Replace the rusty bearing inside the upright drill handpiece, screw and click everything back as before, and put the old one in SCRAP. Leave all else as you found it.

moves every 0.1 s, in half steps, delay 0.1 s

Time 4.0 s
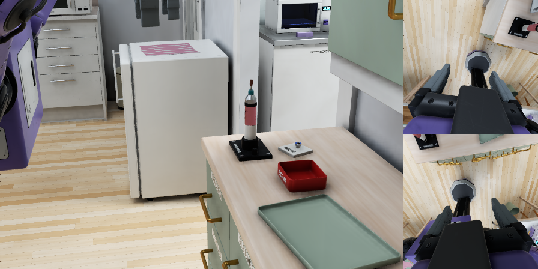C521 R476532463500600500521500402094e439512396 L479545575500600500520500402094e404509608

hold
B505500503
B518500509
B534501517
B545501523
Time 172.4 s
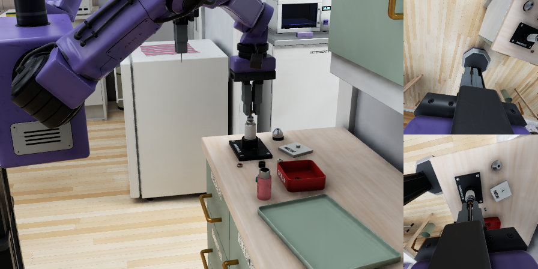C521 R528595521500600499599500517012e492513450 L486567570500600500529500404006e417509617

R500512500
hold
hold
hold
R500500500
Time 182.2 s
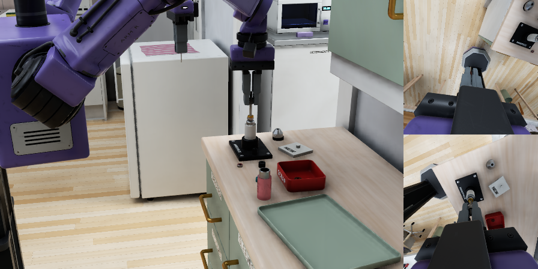C521 R527590523500600500600500502010e489510452 L485567570500600500529500404006e417509617

R500528500
R500520500
R500510500
hold
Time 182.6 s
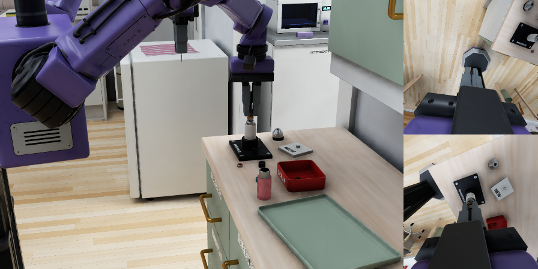C521 R527595523500600500600500502010e491512452 L486567570500600500529500404006e417509617

hold
R500502500500500500512
hold
hold
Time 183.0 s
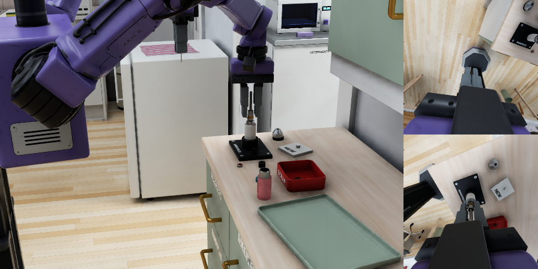C521 R527596523500600500600500502022e491512452 L485567570500600500529500404006e417509617

hold
R500496500
R500484500
R500468500
R499444498
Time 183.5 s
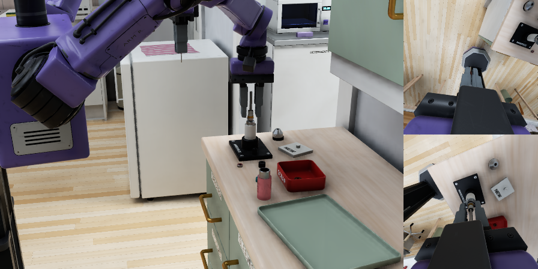C521 R527595523500600500600500502022e491512452 L486567570500600500529500404006e417509617

R499424498
R499400498
R500384500e475472496
R499386498e475474496
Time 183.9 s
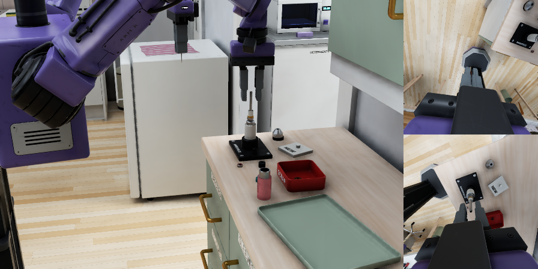C521 R527584522500600501600500502022e488508451 L486567570500600500529500404006e417509617

R501402494498500501505e479480496
R504438485
R505474476
R506520468
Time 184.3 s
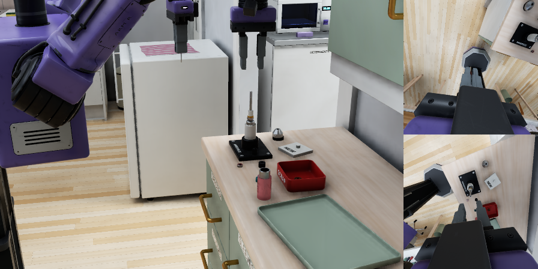C521 R527566522500600500600500502027e484504450 L485567570500600500529500404006e417509617

R507556460
R508588454
R509606448
R509618446e527534457
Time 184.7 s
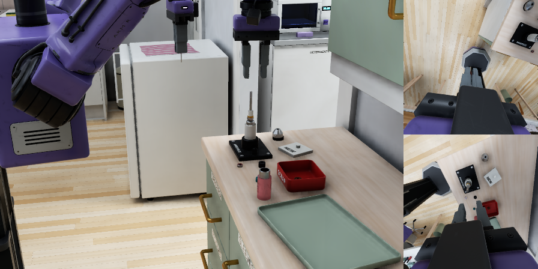C521 R529573515500600500600500502027e485505445 L485567570500600500529500404006e417509618

R509620446e529538458
R508618451e527540467
R507610457e525538476
R505596466e522534486
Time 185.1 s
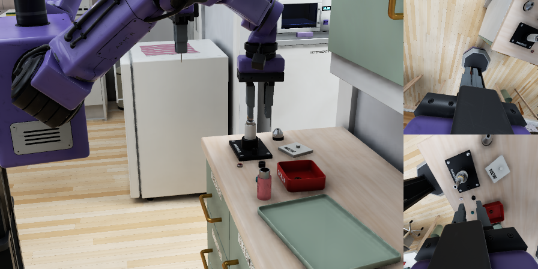C521 R530594506499600500600501502027e490512438 L486567570500600500529500404006e417509618

R504580475e520528490
R501560484
R501542492
hold
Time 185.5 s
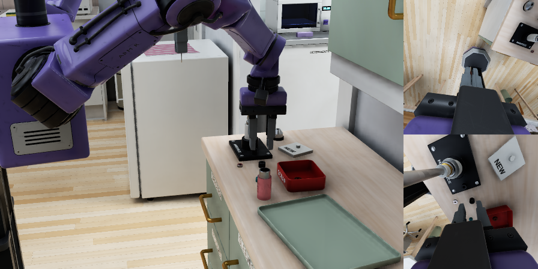C521 R531609501499600500600501502027e494517436 L486567570500600500529500404006e417508617

R502510499
R500502500
hold
hold
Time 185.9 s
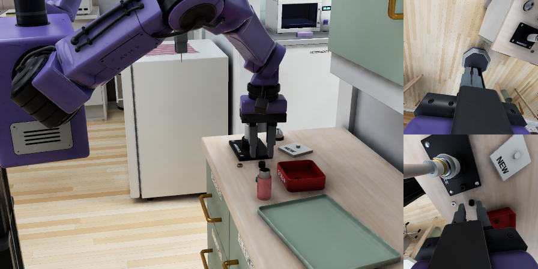C521 R531612501500600500600500502027e494518436 L486567570500600500529500404006e417508617

R500504500
R502510499
R502518499
R500522497
R500526497
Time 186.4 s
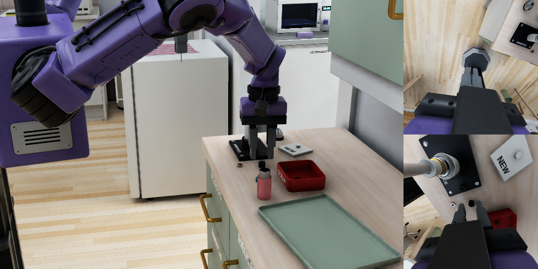C521 R532613501500600500600500502027e495518437 L486567570500600500529500404006e417508617

R500526497
R502520499
R502514499
R500508500
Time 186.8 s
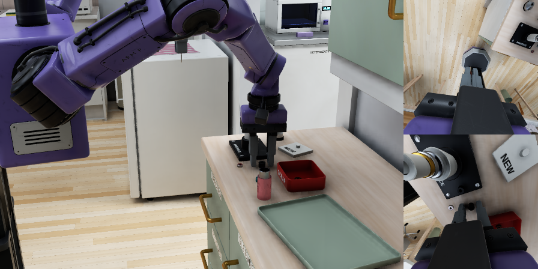C521 R532617500500600500600500502027e496520437 L486567570500600500529500404006e417508617

hold
hold
R500500500500500500473
hold
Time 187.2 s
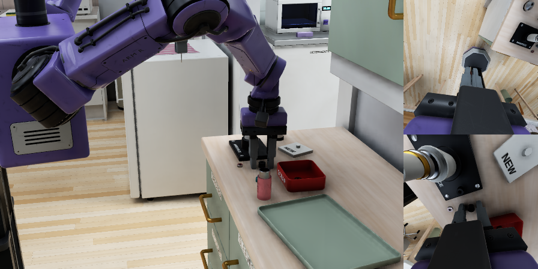C521 R532619500500600500600500502027e496520438 L486567570500600500529500404006e417508617

hold
hold
R500498500
R500490500
R500478500
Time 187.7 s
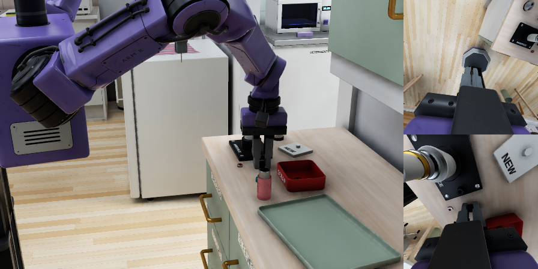C521 R532618500499600500600501502013e496520438 L486567570500600500529500404006e417508617

R500460500
R498442501e484480485
R498422504e478474484
R496406508e474470489
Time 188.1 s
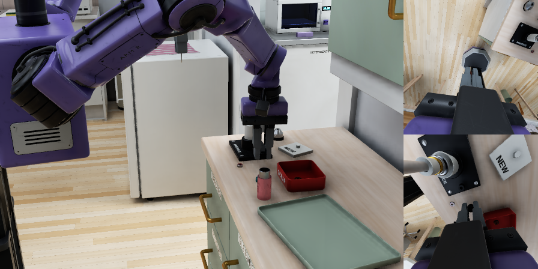C521 R532611500500600500600500502013e495518436 L486567570500600500529500404006e417508617

R496396518e473464500
R494394529e474464512
R491396544e478466527
R489402556e479468538
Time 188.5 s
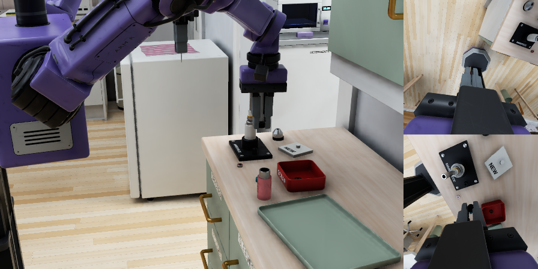C521 R531593504500600500600500502013e490512435 L486567569500600500529500404006e417508617

R488408567e482472549
R486416571e485476554
R487440565
R488466557
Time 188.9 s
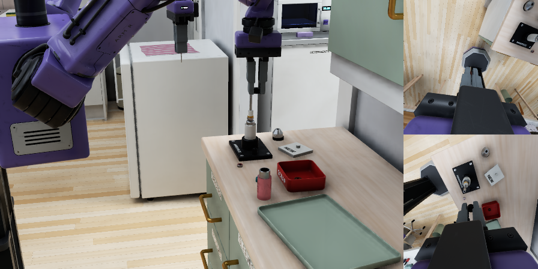C521 R529578515500600500600500502013e487507443 L486567570500600500529500404006e417509617

R491494542
R493510530
R498524517
R500532507
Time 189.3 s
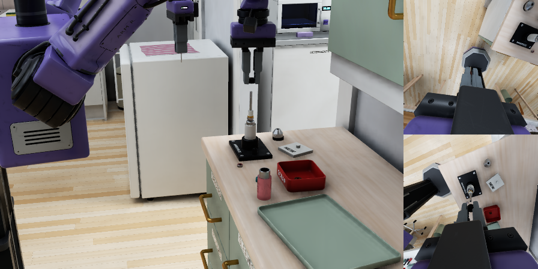C521 R527576522499600500600501502013e486506450 L486567570500600500529500404006e417509617

R501526502
hold
hold
hold
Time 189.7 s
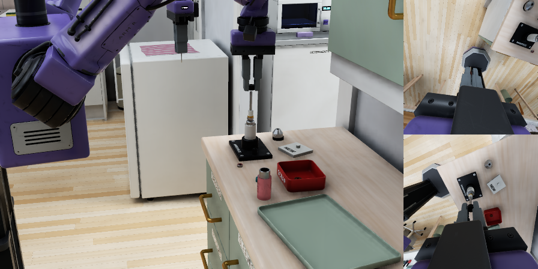C521 R527580523500600500600500502013e487507451 L486567570500600500529500404006e417509617

hold
R499500498
R499502498
R499504498
R500506500
R500508500
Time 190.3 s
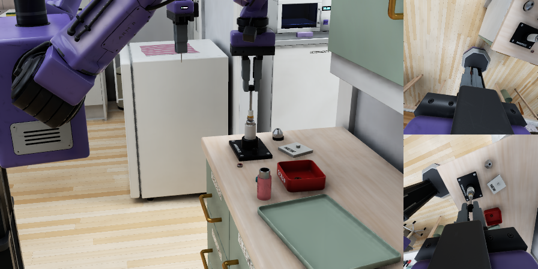C521 R527580523500600500600500502013e487507451 L486567570500600500529500404006e417509617

R498508501
hold
hold
hold
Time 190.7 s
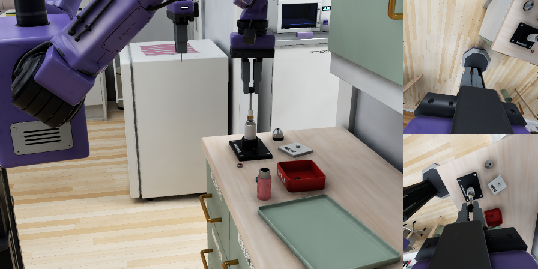C521 R527582523500600500600500502013e488508451 L486567570500600500529500404006e417509617

R500508500
R500518500
R500530500
R500536500
R500540500
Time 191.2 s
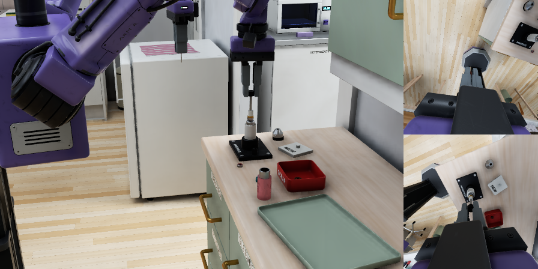C521 R527584523500600500600500502013e488508451 L486567570500600500529500404006e417509617

R500540500e513514500
R499534498e512514499
R499524498
R500514500
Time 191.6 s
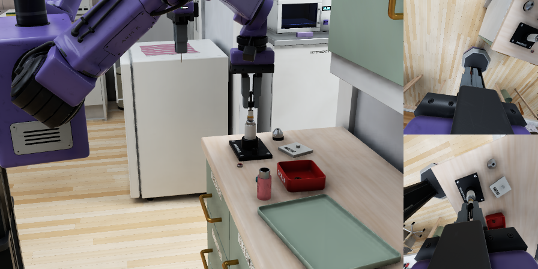C521 R527591523499600500600501502013e490511452 L486567570500600500529500404006e417508617

hold
hold
hold
hold
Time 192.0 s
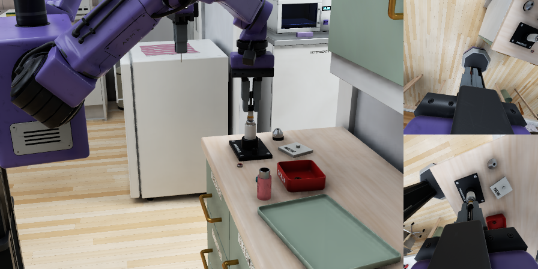C521 R527593523500600500600500502013e491511452 L485567570500600500529500404006e417509617

R500502500500500500513
hold
hold
hold
R500490500
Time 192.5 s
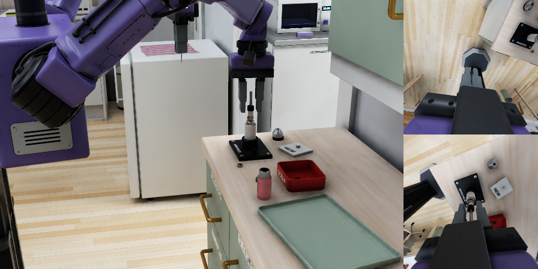C521 R527593523500600500600500502026e491511452 L486567570500600500529500404006e417509617

R499476498
R500456500
R500438500
R500416500
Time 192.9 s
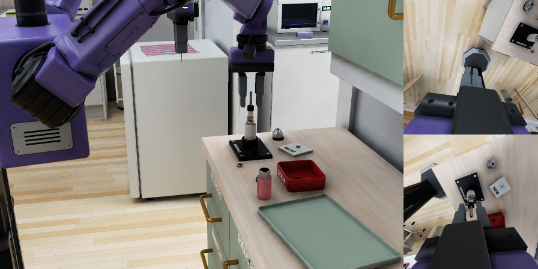C521 R527588523500600500600500502026e490510452 L486567570500600500529500404006e417509617

R498396501
R499392498e475474494
R495406494e480480493
R494438485500500500497
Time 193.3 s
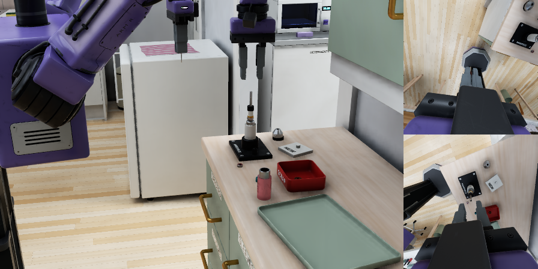C521 R527571523500600500600500502026e485505451 L485567570500600500529500404006e417509617

R492472479
R490514470
R487552462
R485584456
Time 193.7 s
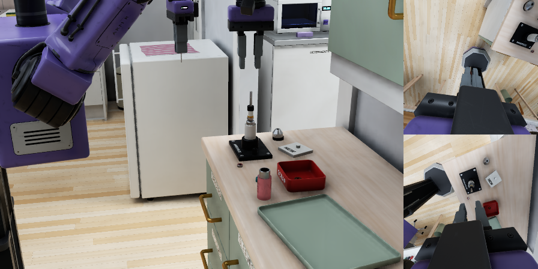C521 R526567519500600500600500502023e483504447 L485567570500600500529500404006e417509617

R484602452
R483610450e516524455
R481614449e519528458
R481612452e521528464
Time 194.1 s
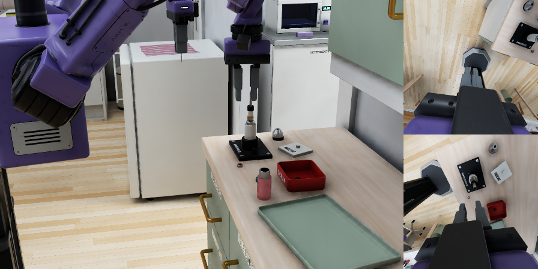C521 R523585511500600500600500502023e485506440 L486567570500600500529500404006e417509617

R483608455e521528474
R485598464e520526483
R490584473e518524491
R493566480e516520498
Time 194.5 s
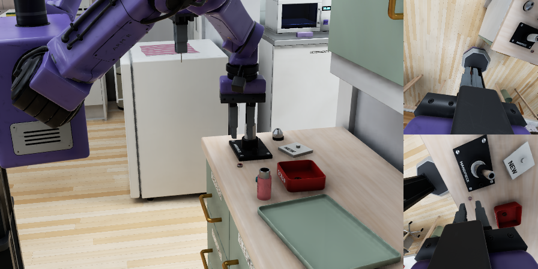C521 R520603503500600500600500502023e488511435 L486567570500600500529500404006e417509617

R497548490e513514500
R496530495e510510503
R499514498
hold
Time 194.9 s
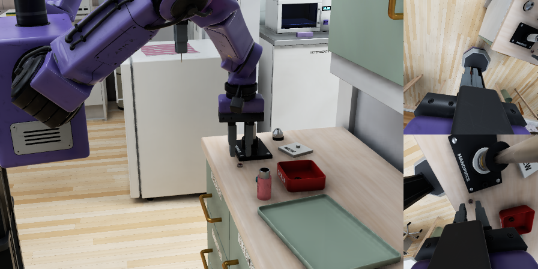C521 R520611501500600500600500502023e491514435 L486567570500600500529500404006e417508617

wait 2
R500504500
R500510500
R500518500
R500522500
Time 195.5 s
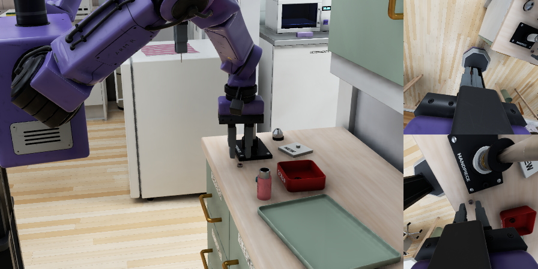C521 R519612501500600500600500502023e491514435 L486567570500600500529500404006e417508617

R500526500
R499526498
R499522498
R500514500
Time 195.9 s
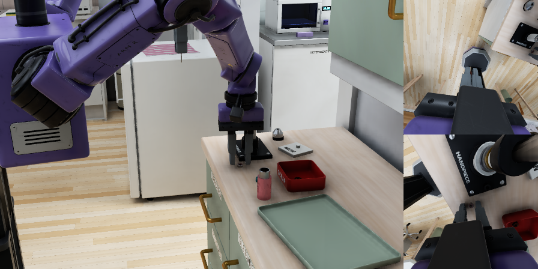C521 R519617501500600500600500502023e493516436 L486567570500600500529500404006e417508618

hold
hold
hold
R500500500500500500477
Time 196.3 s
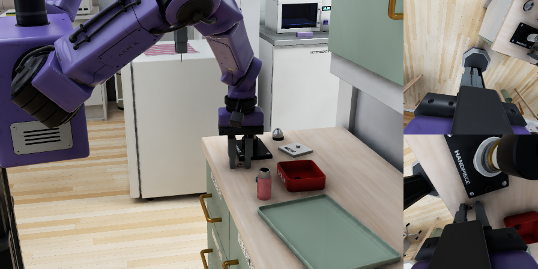C521 R520618501500600500600500502023e493516437 L486567570500600500529500404006e417508618

hold
hold
hold
R500496500
R500486500
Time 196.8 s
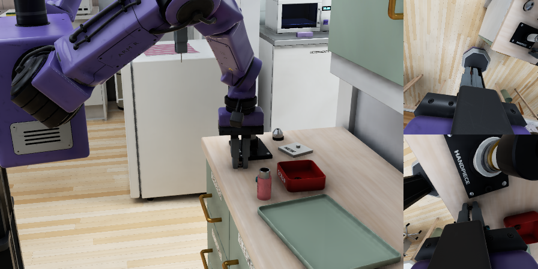C521 R520618501500600500600500502011e493516437 L486567570500600500529500404006e417508618

R500468500
R500448500
R501428504e478478484
R504412512e476476488
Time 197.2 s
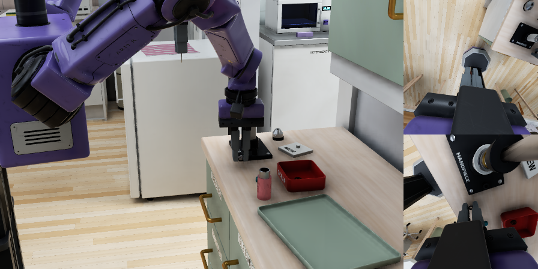C521 R520612501500600500600500502011e492514436 L486567570500600500529500404006e417508618

R507400522e476474498
R511394534e477470512
R514392545e480472527
R519394556e486476541
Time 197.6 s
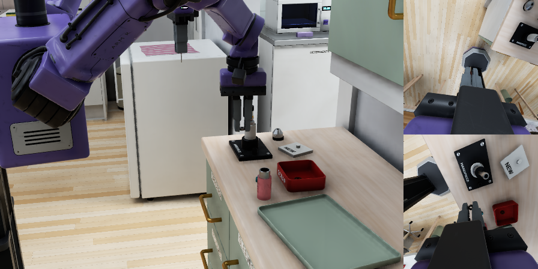C521 R521595505500600500600500502011e487510435 L486567569500600500529500404006e417509617

R521398562e490480550
R521406562e494484555
R521426557
R517456550
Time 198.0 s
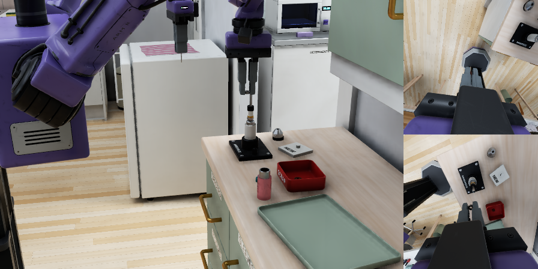C521 R525578516500600500600500502011e485506442 L486567570500600500529500404006e417509617

R513486538
R510510527
R508524517
R503534508
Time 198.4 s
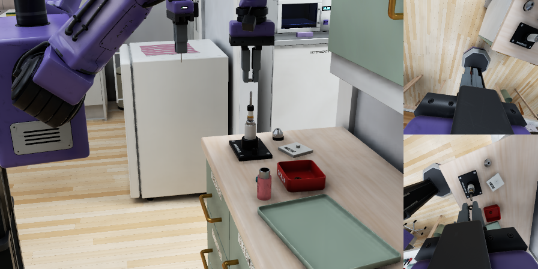C521 R527575522500600500600500502011e486506450 L486567570500600500529500404006e417509617

R501532502
hold
hold
hold
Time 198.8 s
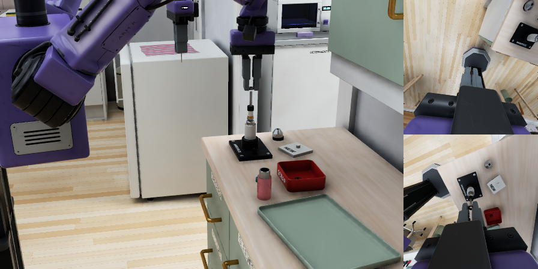C521 R527580523500600500600500502011e487507451 L486567570500600500529500404006e417509617

hold
R500502500
hold
R500504500
R500506500
R499508498
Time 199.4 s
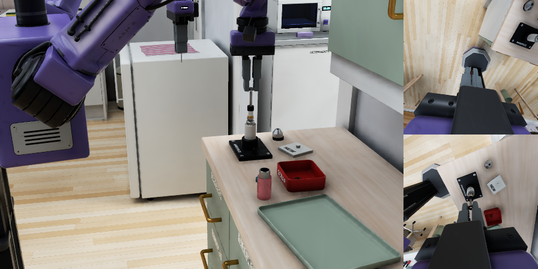C521 R527580523500600500600500502011e487507451 L486567570500600500529500404006e417509617

R499508498
R500506500
hold
hold
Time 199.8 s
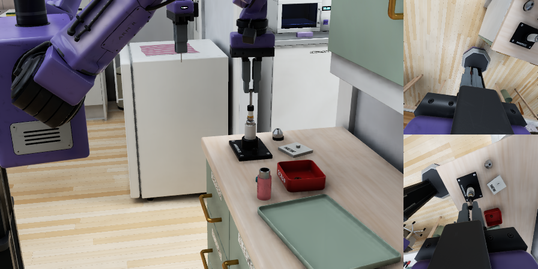C521 R527581523500600500600500502011e487507451 L485567570500600500529500404006e417509617

R500508500500452500500
R500510500500404500500e532536479
R500510500500368500500e541550471
R500510500498372501500e538550474
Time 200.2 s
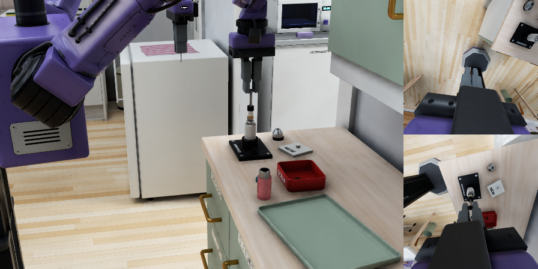C521 R527581523501600500597499525011e489509450 L485567570500600500529500404006e417509617

R499510498498450501500
R499510498500542500500
R499510498500610500500
R500510500500630500500e468462527
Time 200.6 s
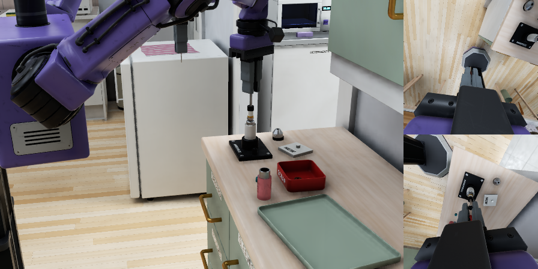C521 R527581523500600500581500559011e493513447 L485567570500600500529500404006e417509617

R500508500500598503500
hold
R500508500
R500508500500506500500
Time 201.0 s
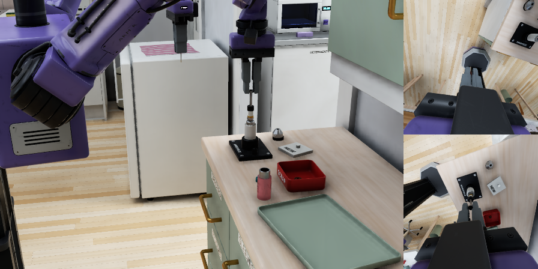C521 R527582523500600500600500504011e488508451 L485567570500600500529500404006e417509617

hold
hold
R500512500498450501500
R500516500498402501500
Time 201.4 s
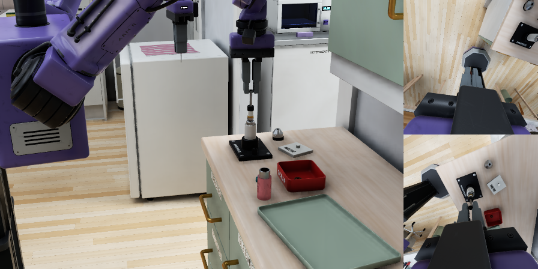C521 R527582523501600500600499502011e488508451 L485567570500600500529500404006e417509617

R500518500498364501500e542550473
R500518500498354501500e544556472
R500518500500350503500e542560473
R500518500500350503500e538560477
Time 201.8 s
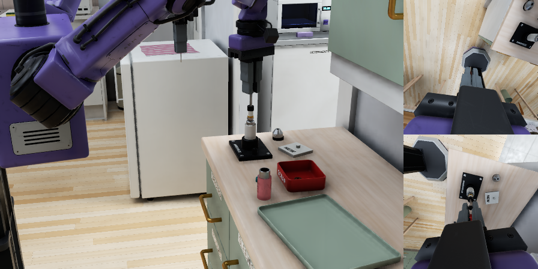C521 R527582523501600500578499563011e493514447 L485567570500600500529500404006e417508617

R499518498500350503500e534560479
R499518498498350501500e531558484
R499518498498350501500e529558486
R499518498498366501500e524554489
